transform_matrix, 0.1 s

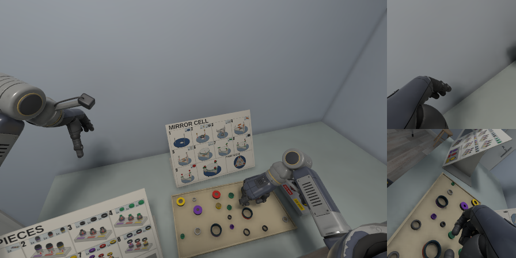R 375 -311 94, 0 0 -100, 6 100 0, 14, tips 17 26 106, 17 66 107, 6 43 74, -10 41 66, -21 39 59. L 568 210 364, 0 0 -100, -100 0 0, 96, tips 15 12 123, 21 -106 124, 4 -106 125, -13 -107 122, -28 -104 102. Base. Camera 117 -21 716, 75 -19 -63, -24 -97 0
right matrix: -0.998 0.061 0.003 0.375 0.061 0.998 -0.004 -0.311 -0.004 -0.004 -1.000 0.094; gripper: 0.014; thumb: 0.017 0.026 0.106; index: 0.017 0.066 0.107; middle: 0.006 0.043 0.074; ring: -0.010 0.041 0.066; little: -0.021 0.039 0.059
left matrix: 0.000 -1.000 -0.002 0.568 -1.000 0.000 0.000 0.210 0.000 0.002 -1.000 0.364; gripper: 0.096; thumb: 0.015 0.012 0.123; index: 0.021 -0.106 0.124; middle: 0.004 -0.106 0.125; ring: -0.013 -0.107 0.122; little: -0.028 -0.104 0.102
base: 0.000 0.000 0.000

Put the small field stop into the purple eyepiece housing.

right matrix: -0.998 -0.058 0.003 0.377 -0.058 0.998 0.000 -0.276 -0.003 -0.001 -1.000 0.089; gripper: 0.010; thumb: 0.017 0.030 0.105; index: 0.018 0.062 0.105; middle: 0.006 0.043 0.073; ring: -0.010 0.041 0.065
left matrix: 0.000 -1.000 -0.001 0.568 -1.000 0.000 0.000 0.210 0.000 0.001 -1.000 0.364
